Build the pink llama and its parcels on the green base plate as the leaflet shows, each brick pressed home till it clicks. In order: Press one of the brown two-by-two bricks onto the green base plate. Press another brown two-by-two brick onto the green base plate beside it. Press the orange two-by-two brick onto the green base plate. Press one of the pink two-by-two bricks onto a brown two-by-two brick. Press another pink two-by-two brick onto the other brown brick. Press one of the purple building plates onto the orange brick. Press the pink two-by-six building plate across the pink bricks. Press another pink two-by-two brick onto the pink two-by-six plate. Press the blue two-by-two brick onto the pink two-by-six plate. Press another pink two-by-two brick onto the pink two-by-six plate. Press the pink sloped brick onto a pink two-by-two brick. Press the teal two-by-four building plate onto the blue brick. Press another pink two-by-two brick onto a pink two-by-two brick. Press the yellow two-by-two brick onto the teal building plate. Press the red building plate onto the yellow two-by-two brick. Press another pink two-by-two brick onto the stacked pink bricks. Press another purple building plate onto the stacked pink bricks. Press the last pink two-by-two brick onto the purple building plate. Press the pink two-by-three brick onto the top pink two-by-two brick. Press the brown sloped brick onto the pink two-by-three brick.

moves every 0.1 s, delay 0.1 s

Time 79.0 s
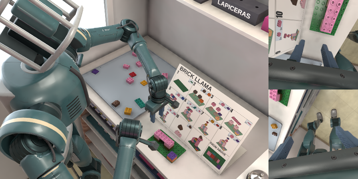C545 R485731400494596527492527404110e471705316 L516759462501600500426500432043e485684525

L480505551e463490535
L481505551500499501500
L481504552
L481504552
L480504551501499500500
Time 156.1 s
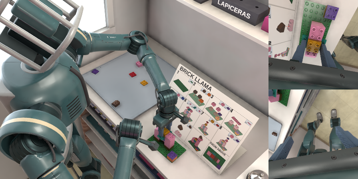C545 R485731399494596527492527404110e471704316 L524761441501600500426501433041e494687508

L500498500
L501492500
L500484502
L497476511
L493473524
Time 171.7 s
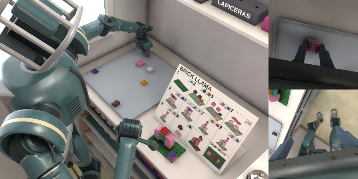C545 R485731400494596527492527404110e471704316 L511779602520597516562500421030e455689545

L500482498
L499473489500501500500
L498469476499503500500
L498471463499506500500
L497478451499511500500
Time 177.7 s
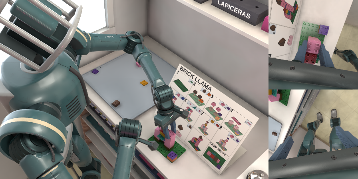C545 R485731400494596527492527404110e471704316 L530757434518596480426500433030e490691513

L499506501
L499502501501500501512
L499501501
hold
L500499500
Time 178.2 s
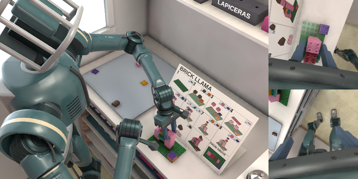C545 R485731400494596527492527404110e471704316 L530758434517597481426500433042e490691513

L500498500
L501492500
L499484502
L493475510
L485472521
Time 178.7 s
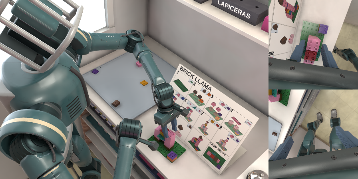C545 R485731400494596527492527404110e471704316 L529753435517597481426500433042e490690514

L476482533
L470494541501499501500
L467504545502498502500
L467507546502498503497
L467508546502498503500
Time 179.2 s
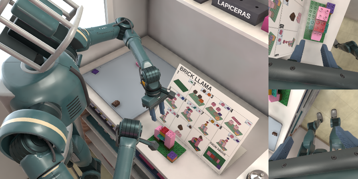C545 R485731400494596527492527404110e471704316 L515748454517597482427500432041e479684530

L467508545503498503500
L466509546503498502500
L467508546502498502500
L467508546502498503500
L467508545503498503500
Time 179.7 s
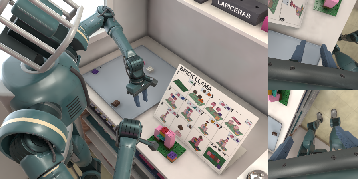C545 R485731400494596527492527404110e471704316 L498752478513598486430500429039e457679547

L467508545503498502500
L467508545502498502500
L466508546502498502500
L467508546502498503500
L467508546503498503500e457476501
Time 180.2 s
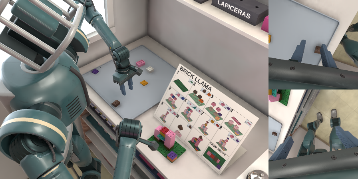C545 R485731400494596527492527404110e471704316 L481756501510599491432500426039e432667554

L467507546503498502500
L466507546502498502500
L466508546502498503500
L467508546502497503500
L467507546502498502500
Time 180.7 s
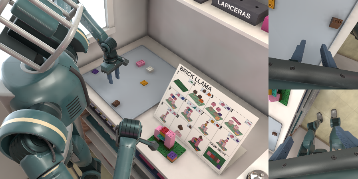C545 R485731400494596527492527404110e471704316 L464760525506600495435500424039e412654552

L466507546502498502500
L466507545502498503500e486487493
L467508545502498503500e490492495
L467509545502498502500e492494496
L468512544502498502500e497498499
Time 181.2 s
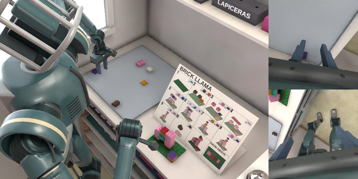C545 R485731400494596527492527404110e471704316 L445764550502600498439500421039e404646548

L471514540502499502500e500505501
L480515528
L489514515
L496508506
L499503502
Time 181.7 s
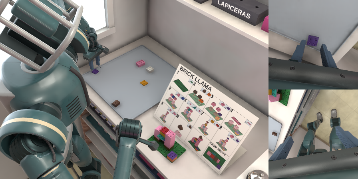C545 R485731400494596527492527404110e471704316 L436771563500600500439500421039e405649549

hold
hold
L500507499
L500515499
L500521499
L501521500
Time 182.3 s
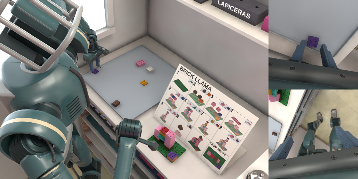C545 R485731399494596527492527404110e471704316 L435774563500600500439500421039e407650550

L501515500
L500507500
hold
hold
L500500500500500500461
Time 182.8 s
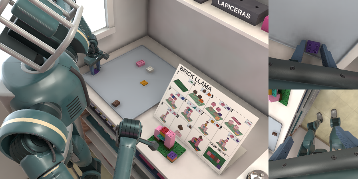C545 R485731400494596527492527404110e471704316 L435780563500600500439500420039e412655552

hold
hold
hold
hold
hold
L500492500
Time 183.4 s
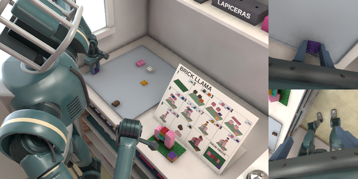C545 R485731400494596527492527404110e471704316 L435780563500600500439500420031e412655552

L501483498
L507471490e481482492
L515466479e482481491
L523470468500501500500e488485493
L529479460500502500500
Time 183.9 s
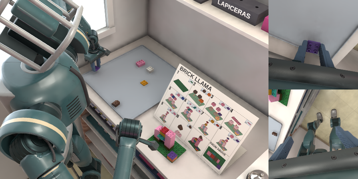C545 R485731400494596527492527404110e471704316 L440768557500600500439500421031e404647548

L533487455
L534491454499502500500
L535493453499502500500
L534493454500502500500
L534493454
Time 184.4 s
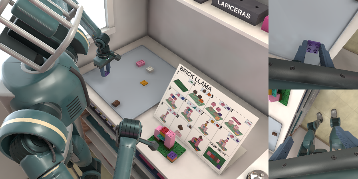C545 R485731400494596527492527404110e471704316 L455762536500600500436500423031e409649550

L533493455500502500500
L534493454499502500500
L534492454499502500500
L534492453499502500500
L534493454500502499500
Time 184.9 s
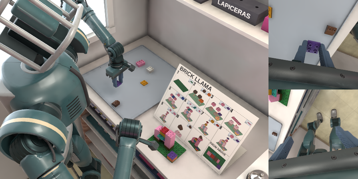C545 R485731400494596527492527404110e471704316 L472758513500600500434500425031e425662554

L534493454500502499500
L534492454500502500500e554525488
L534492454e555523483
L534492454500502500500e554520478
L533493454
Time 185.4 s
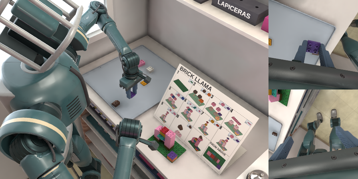C545 R485731400494596527492527404110e471704316 L490754489500600500431500427031e451676549

L533492454499502500500
L533493454499502500500
L533493454500502499500
L534492454500502499500
L533492454500502500500
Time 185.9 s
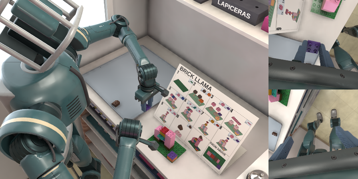C545 R485731400494596527492527404110e471704316 L509750463500600500429500430031e480685529

L533493455500503500500
L533494455
L533497456
L530503459499501499500
L521509471
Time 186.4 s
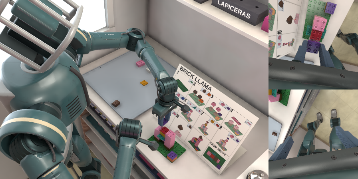C545 R485731400494596527492527404110e471704316 L526748440499600501427500432031e495687506

L512512484
L505509495
L501504499500500500500
L500501500
hold
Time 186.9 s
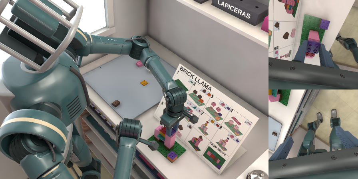C545 R485731400494596527492527404110e471704316 L530751434500600500426500433031e497689501

hold
L500503501
L500506501
hold
L500502500
hold
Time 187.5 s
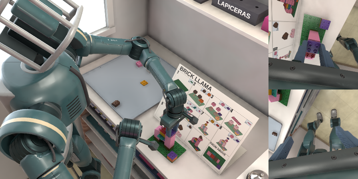C545 R485731400494596527492527404110e471704316 L531753434500600500426500433031e497690500

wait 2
L500502500
L500505500
L500507500
L500508501
L500511501
L500513501
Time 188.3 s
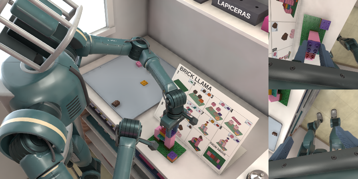C545 R485731400494596527492527404110e471704316 L531754434500600500426500433031e496690500

hold
hold
L500506501
L500502501500500500513
L500501501
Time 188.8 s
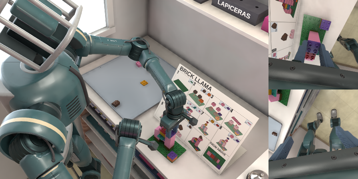C545 R485731399494596527492527404110e471704316 L531755434500600500426500433033e496690500

hold
hold
L500498500
L500491500
L498483501
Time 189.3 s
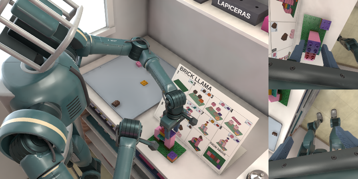C545 R485731400494596527492527404110e471704316 L530754434500600500426500433044e496690500

L489474508e500485514
L477472516500501500500
L465480525500505501500
L456493531501510501500
L454502536501515501500
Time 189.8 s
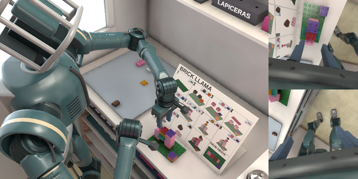C545 R485731400494596527492527404110e471704316 L520743441500600500423500436044e494685510

L456506540501518501500
L464509545501519501500
L473511549502519501500
L484512554502519501500
L493512557501519501500
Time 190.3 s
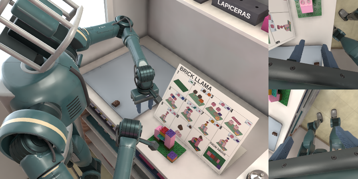C545 R485731400494596527492527404110e471704316 L501748467500600502406501467044e475682535

L502512558501519501500
L507512557502520501500
L510512556502520501500
L511512557501519500500
L511512556501519500500
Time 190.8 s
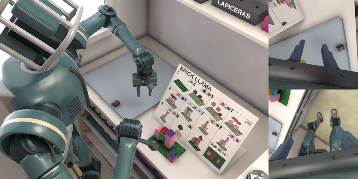C545 R485731399494596527492527404110e471704316 L503753493500600504400500498044e459677546

L511512556502519500500
L512512556502520500500
L515512555501520499500
L522511552501520499500
L529510547502519499500e510500497
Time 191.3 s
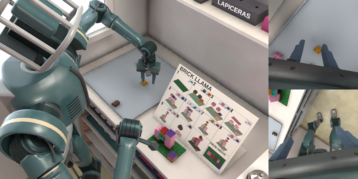C545 R485731400494596527492527404110e471704316 L512760525502600505406500535044e448674551

L539509540502519499500
L547508533501520499500
L552507524501520500500
L554507517501519499500
L554508512501516499500
